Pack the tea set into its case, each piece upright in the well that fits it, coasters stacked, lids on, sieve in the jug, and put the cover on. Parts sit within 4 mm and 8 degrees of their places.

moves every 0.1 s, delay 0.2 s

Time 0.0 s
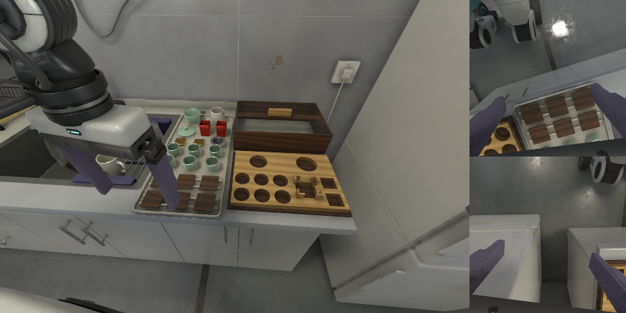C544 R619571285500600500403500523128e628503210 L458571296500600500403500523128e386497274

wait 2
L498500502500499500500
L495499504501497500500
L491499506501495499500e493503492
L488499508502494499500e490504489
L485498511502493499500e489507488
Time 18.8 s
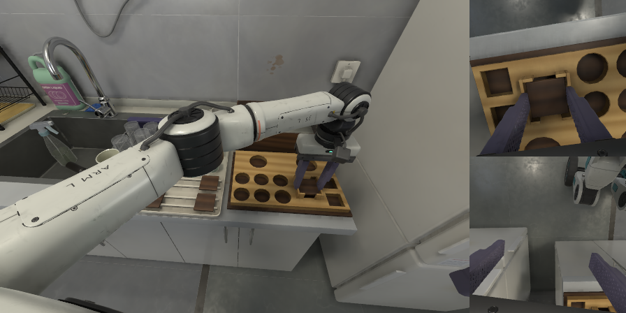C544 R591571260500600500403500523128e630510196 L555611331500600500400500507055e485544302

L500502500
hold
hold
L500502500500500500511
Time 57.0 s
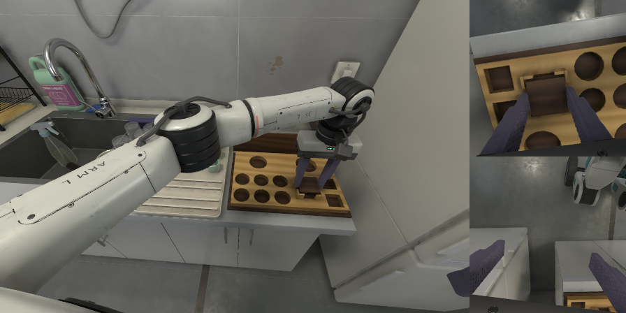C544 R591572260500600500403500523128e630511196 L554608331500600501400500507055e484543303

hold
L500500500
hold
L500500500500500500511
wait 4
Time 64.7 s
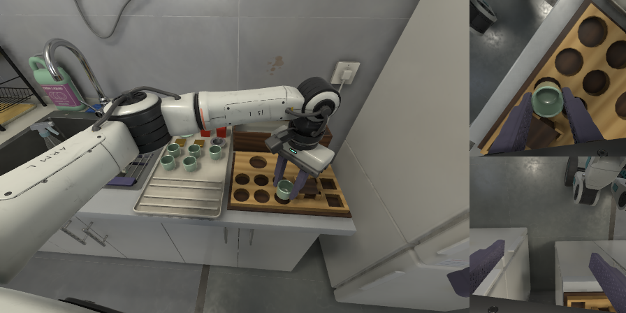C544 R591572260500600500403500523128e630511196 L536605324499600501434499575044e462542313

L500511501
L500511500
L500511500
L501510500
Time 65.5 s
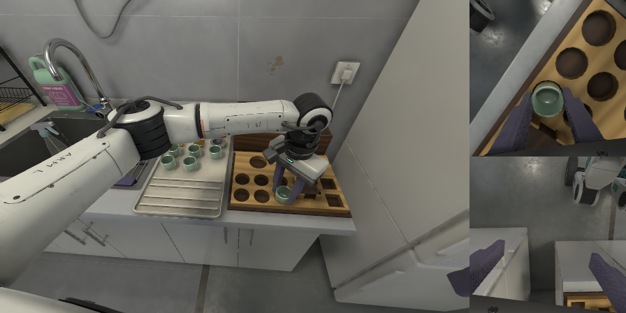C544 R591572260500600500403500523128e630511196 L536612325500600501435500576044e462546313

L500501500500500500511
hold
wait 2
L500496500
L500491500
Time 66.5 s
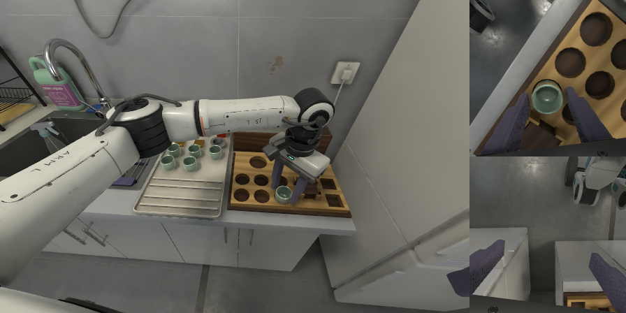C544 R591573260500600500403500523128e630511196 L536607325500600501434500576055e462544313

L473487525500487500500
L467498530500484500500
L464502532500483500500
L464504532500483500500
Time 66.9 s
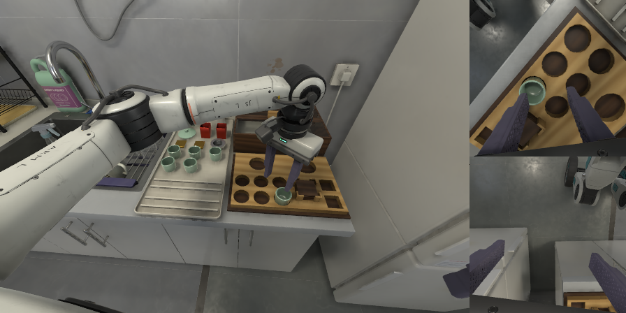C544 R591574260500600500403500523128e631512196 L527601332500600501424500565058e453542315

L464504532500483500500
L464504532500483500500
L464504532500483500500
L464504532500482500500
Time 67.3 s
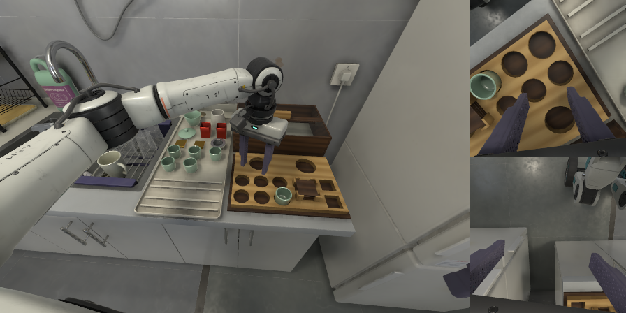C544 R591574260500600500403500523128e631512196 L511602346500600501410500543058e442543316

L464503532500482500500
L465503532500483500500
L467503530500484501500
L471503526500486501500
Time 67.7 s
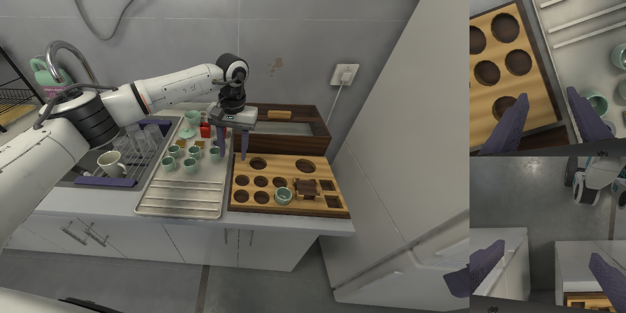C544 R591574260500600500403500523128e631512196 L495604360501600500402501518058e435543315

L478502520501490500500
L486501513501494500500
L493501507501497500500
hold
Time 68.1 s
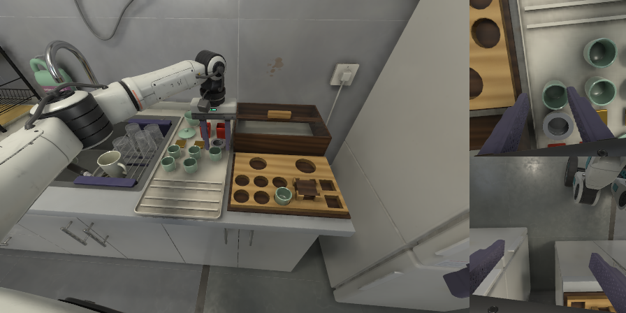C544 R591574260500600500403500523128e631512196 L484605370500600500400500499058e433543315

L499500500500499500500
L500500500
hold
hold
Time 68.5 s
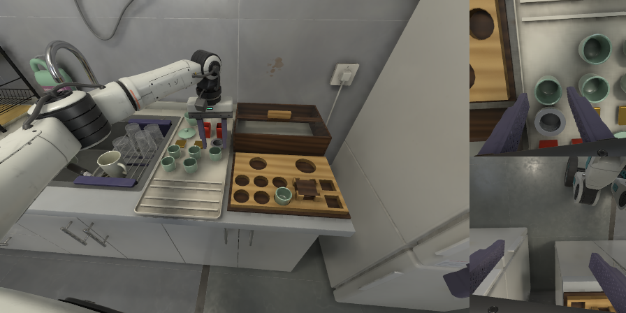C544 R591574260500600500403500523128e631512196 L483605371500600500400500497058e433543315

hold
Re498504499 L500504500e500506500
L500509499500501501500
L499515499
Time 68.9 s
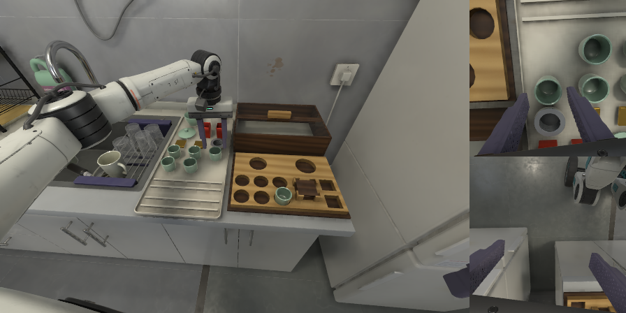C544 R591573260500600500403500523128e630511196 L483605372501600500400501497058e433543315

L500517500
L499518500
L500513500500500500460
L500507500500500500460
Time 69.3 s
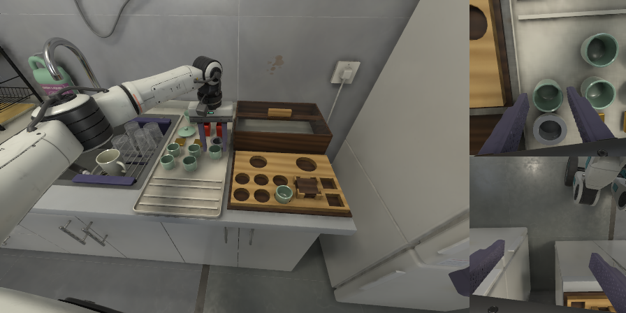C544 R591571260500600500403500523128e630510196 L483611371500600500400500498058e433545315

L500503500500500500460
hold
L500500500500499500460
L500500500500499500490
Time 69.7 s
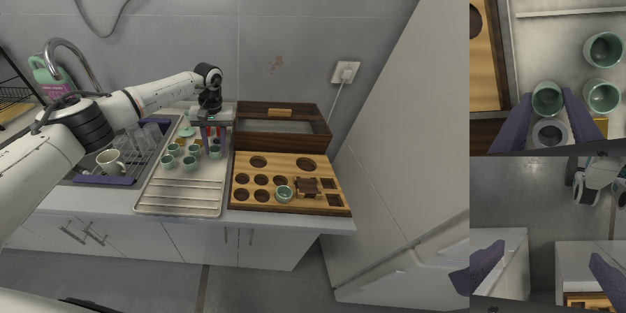C544 R591572260500600500403500523128e630510196 L483612371500600500400500498045e433546315

L500500500500500500490
L500500500500501500490
hold
hold
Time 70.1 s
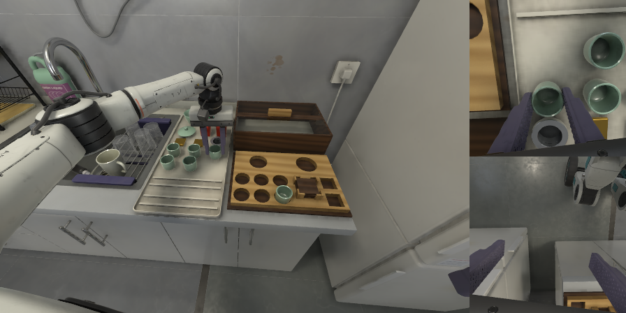C544 R591572260500600500403500523128e630510196 L483612371500600500400500497044e433546315

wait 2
L500495499
L500488499
L500478499
L502473496
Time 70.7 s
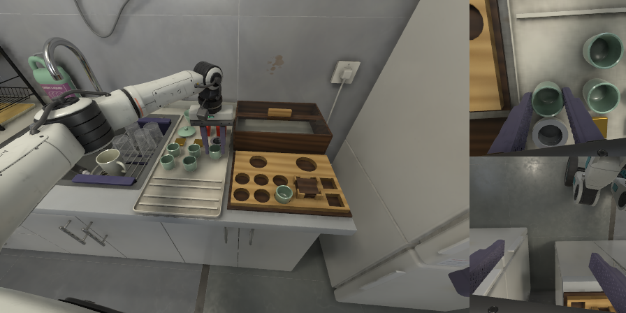C544 R591572260500600500403500523128e630510196 L483610371500600500400500498044e433545315

L508475484
L515482472500502500500
L519490462
L522495457499503500500
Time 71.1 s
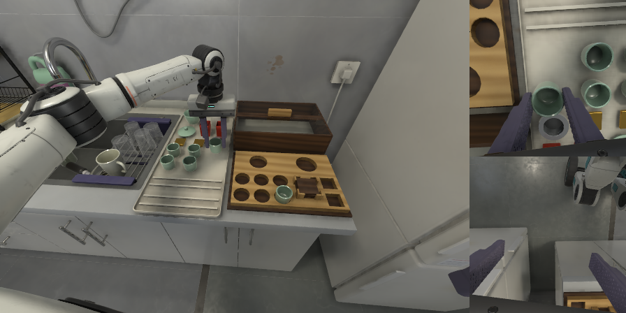C544 R591572260500600500403500523128e630510196 L486600365499600501400499499044e430541315

L522498455499503500500
L523499454499503500500
L523500454499503500500
L523501455499503500500
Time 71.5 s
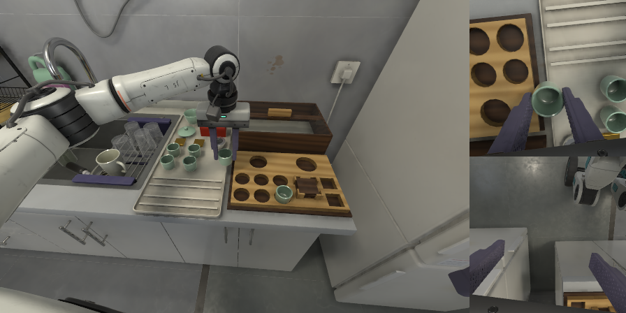C544 R591572260500600500403500523128e630510196 L496598345499600502400499503044e428542315

L520506460499502500500
L516511467499502500500
L510513481
L504512493
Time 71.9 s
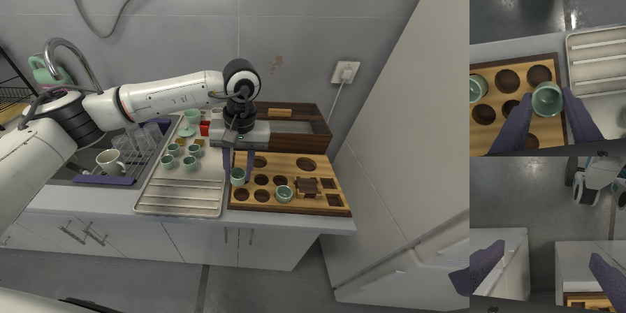C544 R591572260500600500403500523128e630510196 L505601328499600501400499507044e432544315

L501507499
hold
hold
L500500500
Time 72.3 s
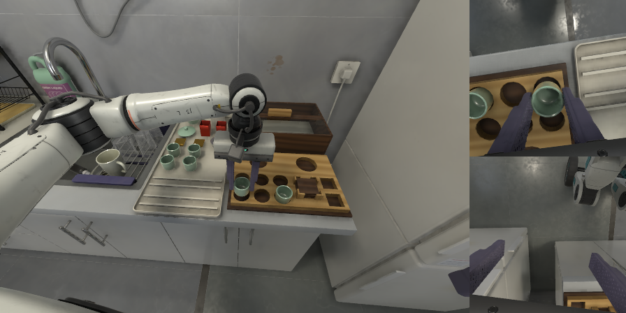C544 R591572260500600500403500523128e630510196 L506604326499600501400499507044e432546315

L500501500
L500505500
L500509501
L500512501
L500513500
L501511500
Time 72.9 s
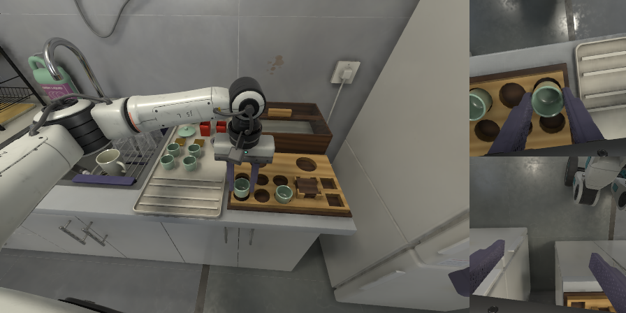C544 R591572260500600500403500523128e630510196 L506607327499600500400499507044e432547315

L500509500
L500506500
hold
hold
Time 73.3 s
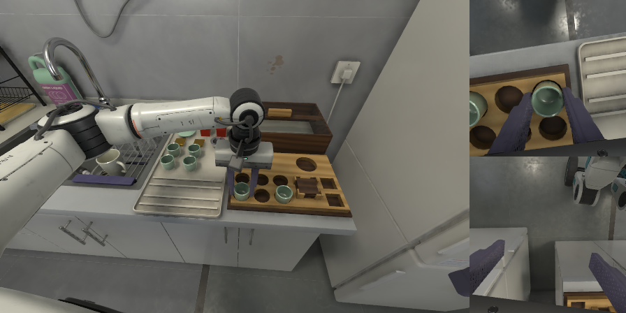C544 R591572260500600500403500523128e630510196 L506611327499600501400499507045e432549314

L500502500500500500511
hold
hold
hold
L500500500
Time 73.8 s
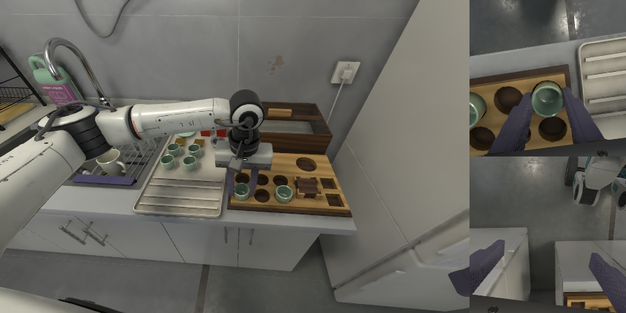C544 R591572260500600500403500523128e630511196 L506612327499600500400499507056e432549314

hold
L500496500
L500491500
L500483500
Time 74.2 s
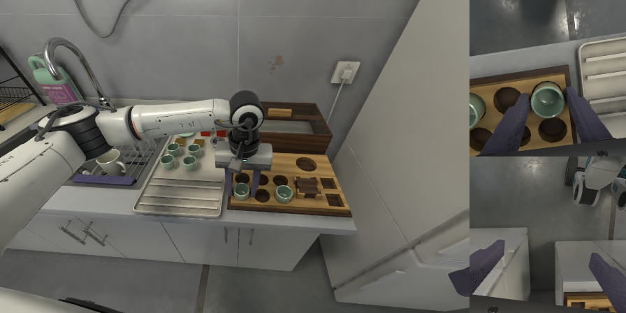C544 R591572260500600500403500523128e630510196 L506611327499600501400499507055e432549314

L500475501
L493474505500500500503
L481479513500499500500
L471488520500498500500
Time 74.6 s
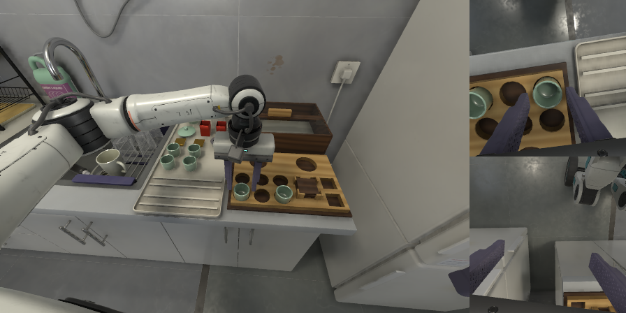C544 R591572260500600500403500523128e630510196 L505602328499600501400499507055e431544315

L463497526500497500500
L459503528499497500500
L458505529499497500500
L459506529500497500500
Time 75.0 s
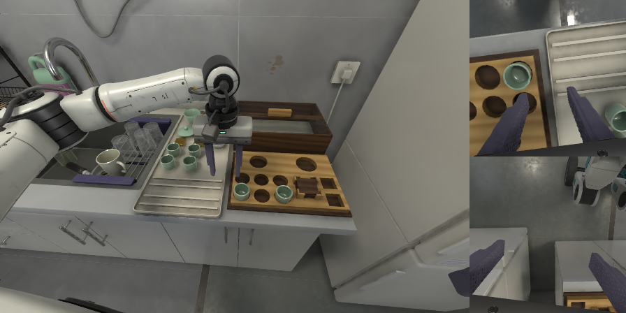C544 R591572260500600500403500523128e630511196 L490599338500600500400500503058e420543312

L459505529
L461505528501498501500
L464504526500497501500
L472504520500498500500
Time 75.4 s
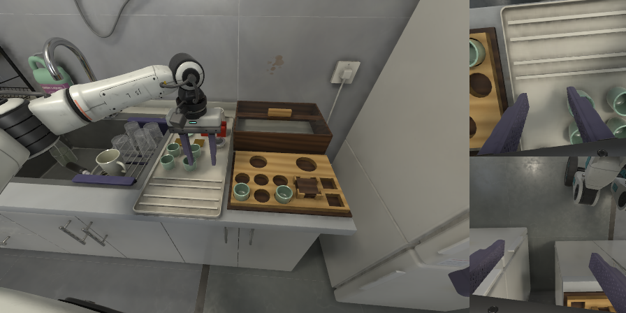C544 R591572260500600500403500523128e630511196 L472602350500600500400500500058e410544309

L482502513501499500500
L490501507
hold
hold
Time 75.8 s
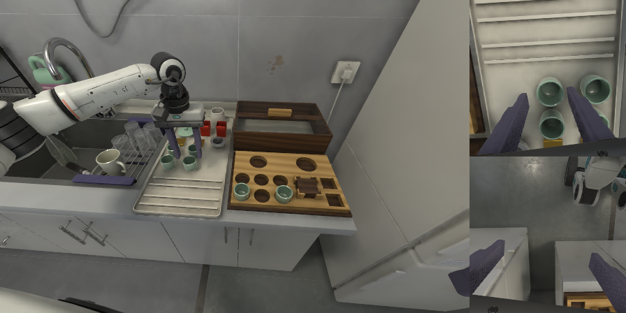C544 R591572260500600500403500523128e630511196 L463603357500600500400500497058e407544307

L500500500
hold
L500502500
L500507500499499500500
L500513499
L500518499
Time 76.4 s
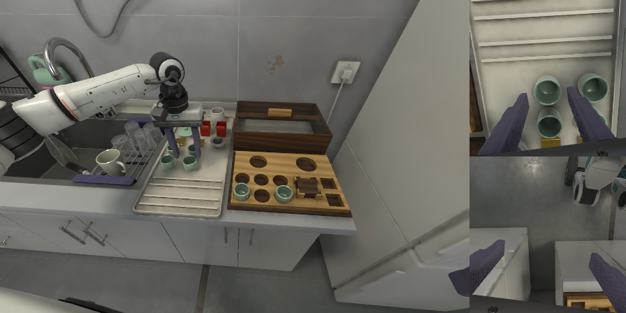C544 R591572260500600500403500523128e630510196 L463604357500600500400500497058e407544307

L500518500
L500514500
L500509500500500499460
L500505500500500500460
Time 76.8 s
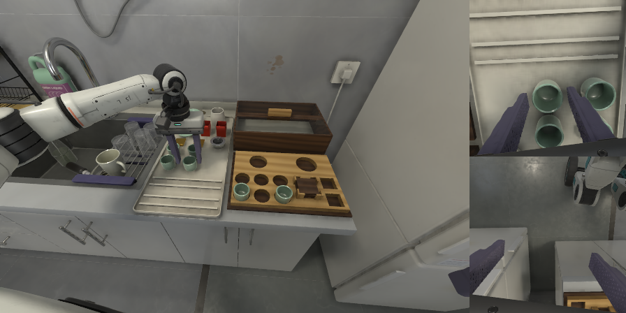C544 R591572260500600500403500523128e630510196 L463611357500600500400500496058e407547307

L500502500500500500460
hold
hold
L500500500500500500460
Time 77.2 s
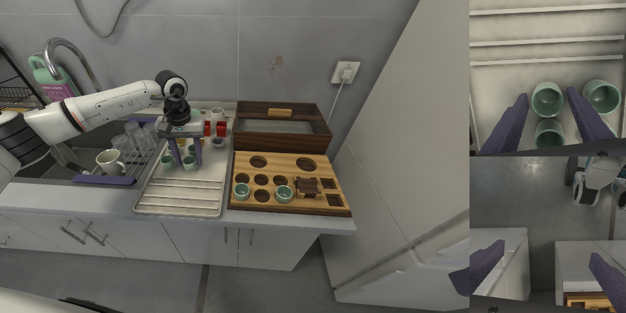C544 R591572260500600500403500523128e630510196 L462613357500600500400500496053e407548307

L500500500500500500490
L500500500500500500490
L500500500500500500490
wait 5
L500495500
L500488500
L503479499
L507474498
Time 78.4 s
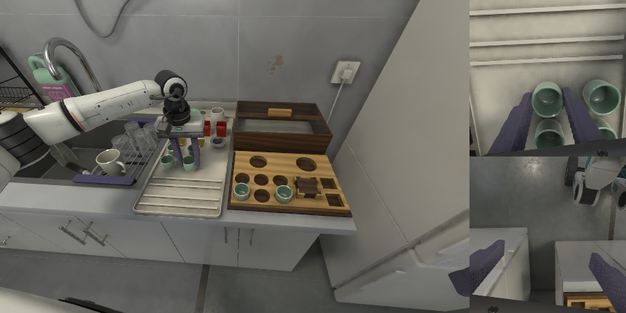C544 R591572260500600500403500523128e630510196 L463611356500600500400500497044e406547307

L520477495500501500500
L533483491500502500500
L542491488500502500500
L546496488500502500500
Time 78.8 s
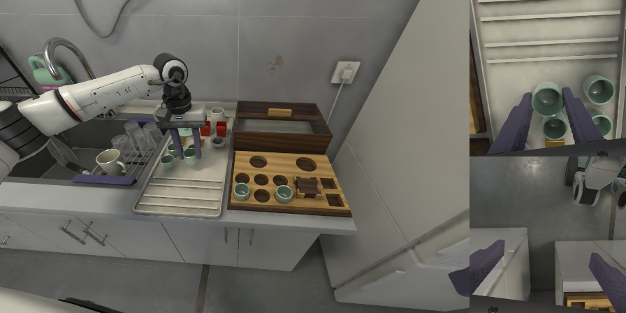C544 R591572260500600500403500523128e630510196 L469602355500600500400500497044e412543309

L548498487500502500500
L548498487500502500500
L548498487500503499500
L548498487500503499500
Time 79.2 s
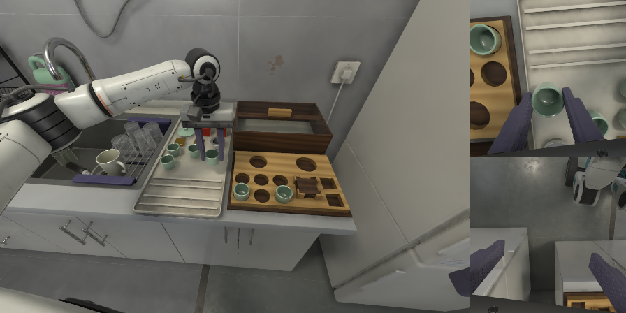C544 R591572260500600500403500523128e630510196 L489600349500600500400500501044e426543314

L548498487500502500500
L547500487500502500500
L542505488500502499500
L533510491
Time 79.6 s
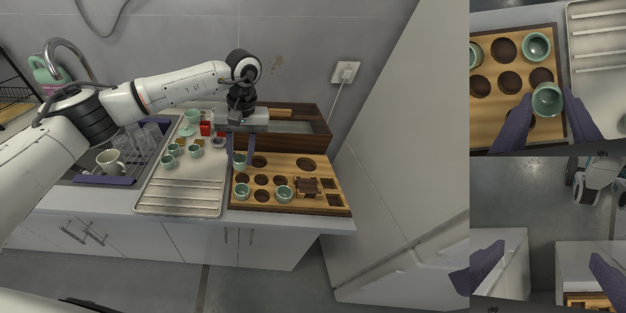C544 R591572260500600500403500523128e630510196 L510599344499600499400499504044e444542316

L519513495
L507512498
L501507500500501500500
L500502500500501500500
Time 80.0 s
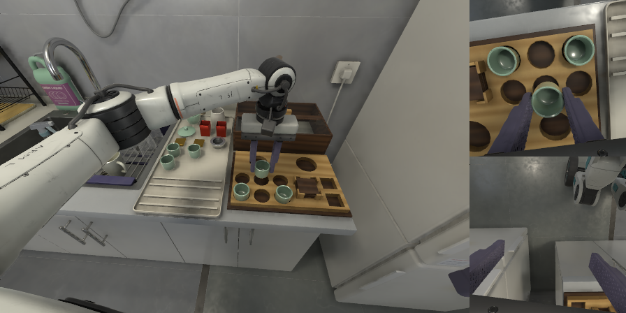C544 R591572260500600500403500523128e630510196 L522603341500600499400500506044e452544315

hold
hold
L500505500
L500510500
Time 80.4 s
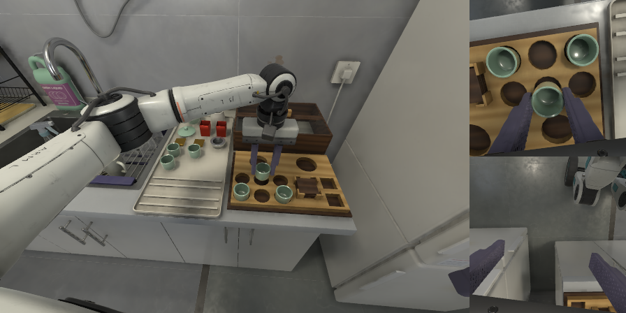C544 R591572260500600500403500523128e630510196 L522604341500600499400500507044e452544315

L499512500
L499512500
L500511500
L501510500
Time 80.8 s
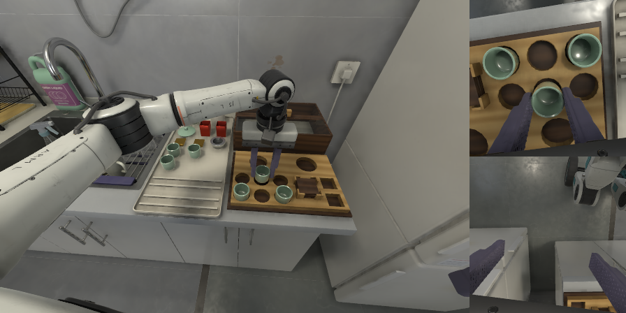C544 R591572260500600500403500523128e630510196 L522608341500600499400500506044e451546315

L500506500
hold
hold
L500501500500500500511
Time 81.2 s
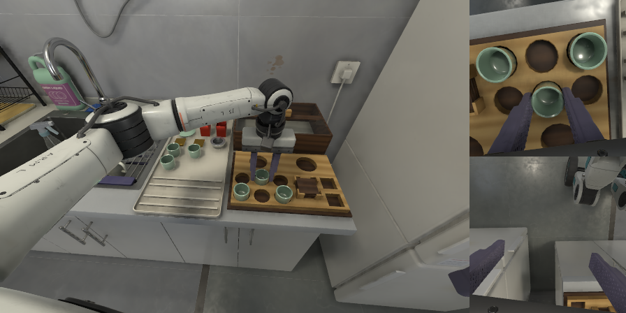C544 R591572260500600500403500523128e630510196 L522612341500600499400500507044e451548315

hold
hold
hold
L500496500
L500490500
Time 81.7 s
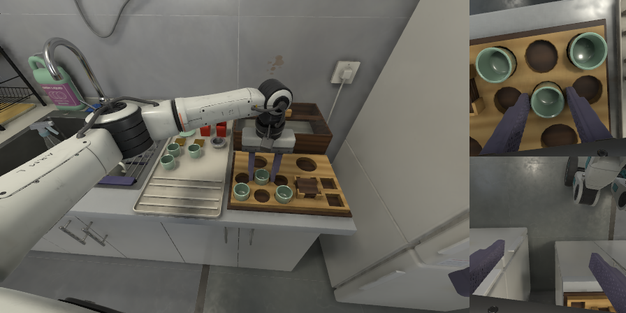C544 R591572260500600500403500523128e630510196 L522612340500600499400500507055e451548314

L499482501
L499474501
L492473505500497500503
L478478511500493500500
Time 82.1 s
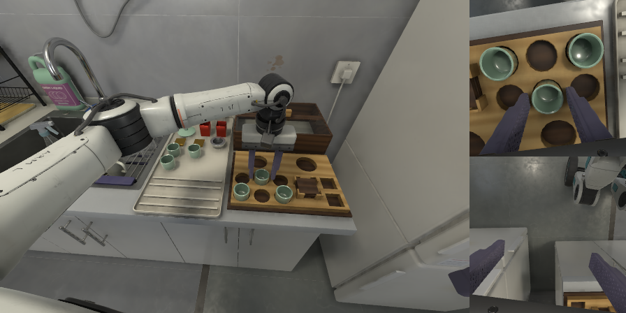C544 R591572260500600500403500523128e630510196 L522606341500600499400500507055e451544315

L465488519500489500500
L458497524500487500500
L455503525500486500500
L454505525500486500500
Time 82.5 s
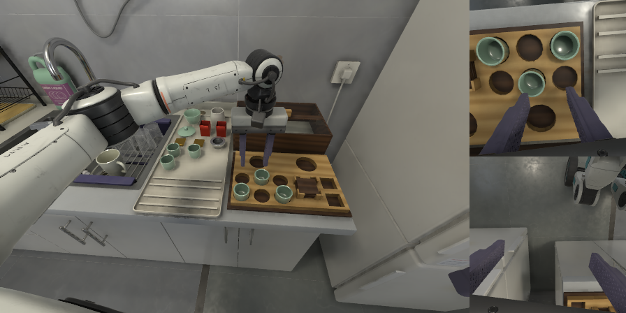C544 R591572260500600500403500523128e630511196 L511598347501600500400501494058e441541316

L453505526500486501500
L453505526500486501500
L453505526500486500500
L453504526500486500500
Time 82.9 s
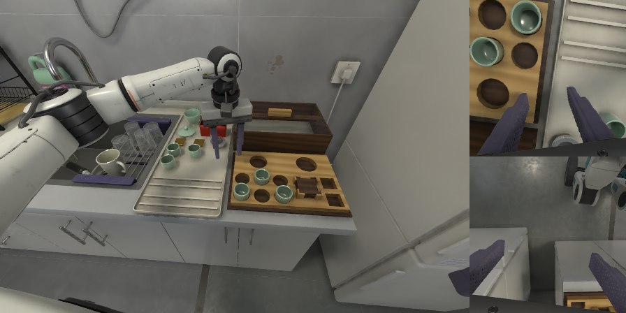C544 R591572260500600500403500523128e630511196 L490600358500600500404500473058e428542314

L457504524500486501500
L463504521501488501500
L471503516501491500500
L481501510500494500500
